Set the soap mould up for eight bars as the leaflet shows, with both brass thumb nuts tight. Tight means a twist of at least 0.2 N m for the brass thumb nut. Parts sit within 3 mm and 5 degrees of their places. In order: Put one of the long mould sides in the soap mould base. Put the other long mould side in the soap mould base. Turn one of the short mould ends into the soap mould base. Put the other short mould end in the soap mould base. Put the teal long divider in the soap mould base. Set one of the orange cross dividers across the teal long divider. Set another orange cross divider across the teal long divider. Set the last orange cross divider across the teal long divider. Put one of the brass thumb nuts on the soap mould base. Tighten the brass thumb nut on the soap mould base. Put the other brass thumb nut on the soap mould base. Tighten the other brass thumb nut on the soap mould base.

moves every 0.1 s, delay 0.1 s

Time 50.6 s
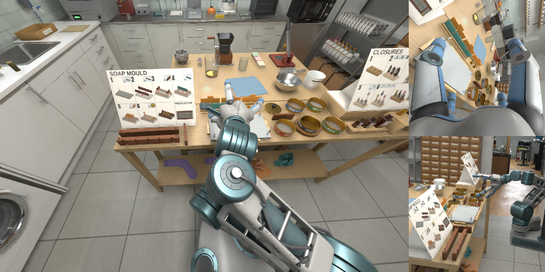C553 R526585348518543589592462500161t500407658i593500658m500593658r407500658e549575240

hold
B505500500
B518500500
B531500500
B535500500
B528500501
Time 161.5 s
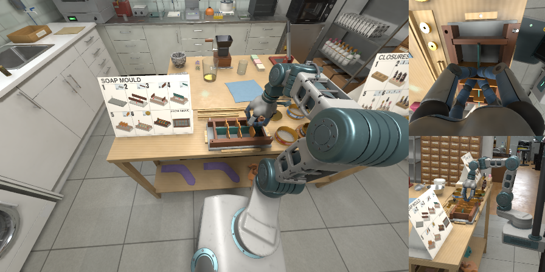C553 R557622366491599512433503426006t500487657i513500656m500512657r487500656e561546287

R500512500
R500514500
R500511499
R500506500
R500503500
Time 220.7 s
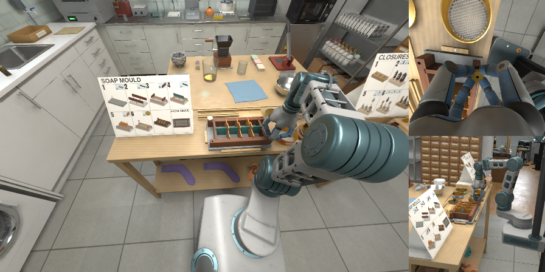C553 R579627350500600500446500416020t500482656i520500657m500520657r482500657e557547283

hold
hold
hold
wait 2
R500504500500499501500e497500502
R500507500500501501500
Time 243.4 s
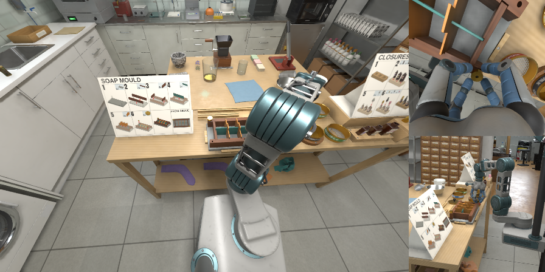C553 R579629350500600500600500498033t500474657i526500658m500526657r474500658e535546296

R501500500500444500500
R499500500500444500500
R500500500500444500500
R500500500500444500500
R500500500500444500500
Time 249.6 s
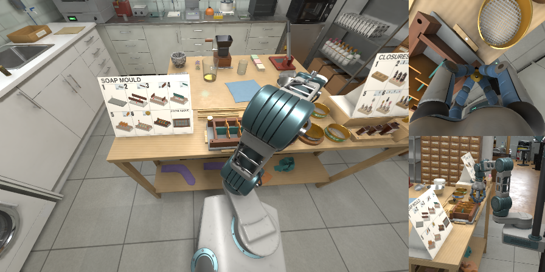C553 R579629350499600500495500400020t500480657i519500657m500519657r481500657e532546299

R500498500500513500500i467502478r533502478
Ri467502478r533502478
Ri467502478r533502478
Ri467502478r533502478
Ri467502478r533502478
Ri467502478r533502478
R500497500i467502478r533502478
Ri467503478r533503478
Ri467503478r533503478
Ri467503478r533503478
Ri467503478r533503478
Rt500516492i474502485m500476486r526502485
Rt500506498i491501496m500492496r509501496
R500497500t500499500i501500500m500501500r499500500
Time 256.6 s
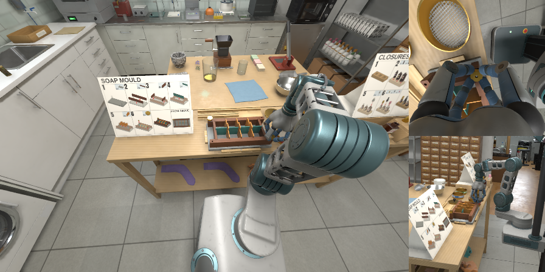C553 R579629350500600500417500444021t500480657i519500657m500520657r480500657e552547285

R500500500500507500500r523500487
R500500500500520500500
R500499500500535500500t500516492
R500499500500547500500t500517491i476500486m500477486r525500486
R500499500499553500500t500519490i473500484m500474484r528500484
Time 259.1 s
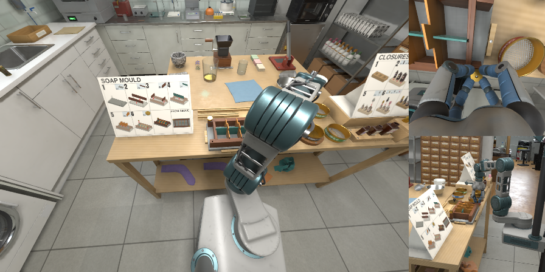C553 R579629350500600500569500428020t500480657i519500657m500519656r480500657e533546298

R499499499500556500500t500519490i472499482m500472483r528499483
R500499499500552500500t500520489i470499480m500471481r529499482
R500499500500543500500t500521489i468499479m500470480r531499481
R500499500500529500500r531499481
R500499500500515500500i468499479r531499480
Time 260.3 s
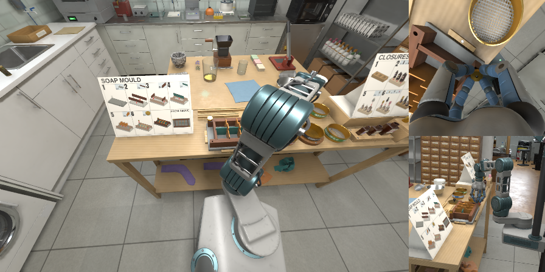C553 R579629350500600500492500400025t500478657i521500658m500522657r478500657e532546299

Rt500489500i512500500m500511500r489500500
Rt500490500m500511500
Rt500493500i507500500m500507501r493500500
Rt500498500
hold
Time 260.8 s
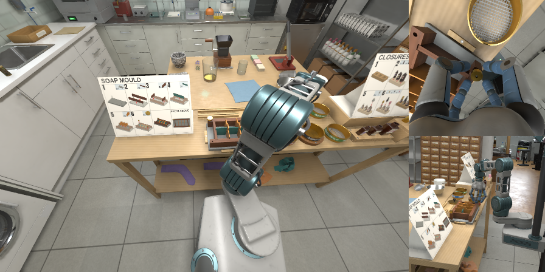C553 R579629350500600500491500400046t500468657i532500657m500532658r468500657e532546299

R500498499
R500490499
R500480499500499500500
R504471498501494498500
R508466494502488496500
R514465489503481493500
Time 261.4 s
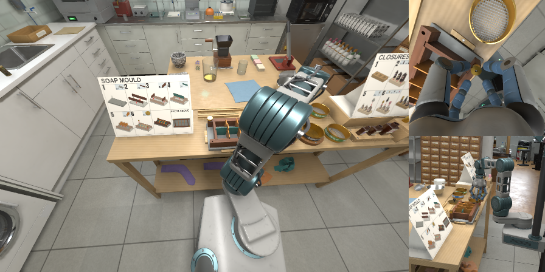C553 R580620349502600502497502400046t500468657i532500657m500532658r468500657e529546295

R518468486504476491500
R521471485503473490500
R522472484501471490500
R522473484499470490500
R523475484498470490500
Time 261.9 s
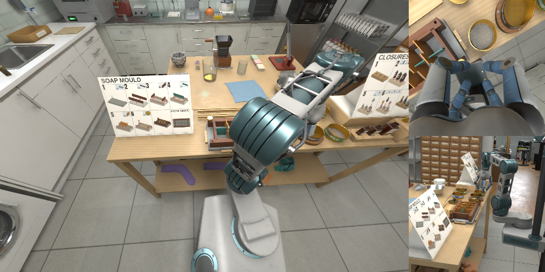C553 R591603342515598511544503410046t500468657i532500657m500532658r468500657e525547290

R522477484497471490500
R521479485496474491500
R515484489496480493500e500500506
R510490493497487496500
R505496496498494498500
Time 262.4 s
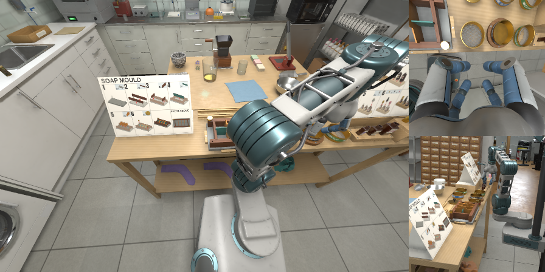C553 R601592335524596515578490439046t500468657i532500657m500532658r468500657e524548291

R503498498500498499500
hold
R500500500500500500500
hold
R500500500
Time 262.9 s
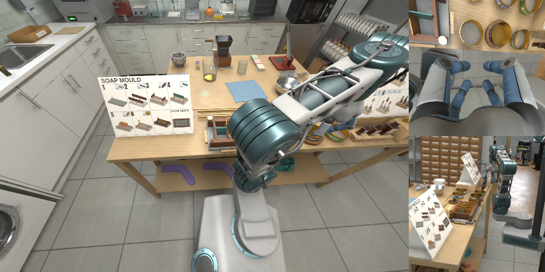C553 R602592334525596515580488442046t500468657i532500657m500532658r468500657e525548291

hold
hold
hold
hold
hold
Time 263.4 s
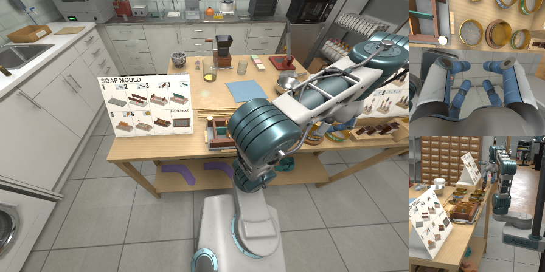C553 R602592334525596515580488442046t500468657i532500657m500532658r468500657e525548291

hold
hold
hold
hold
hold
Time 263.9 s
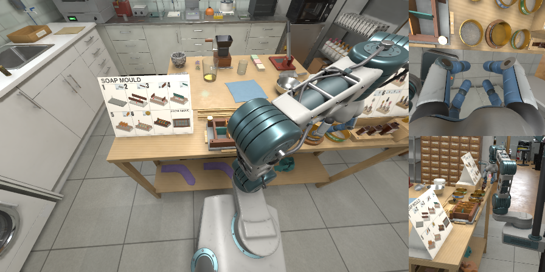C553 R602592334525596515580488442046t500468657i532500657m500532658r468500657e525548291

done
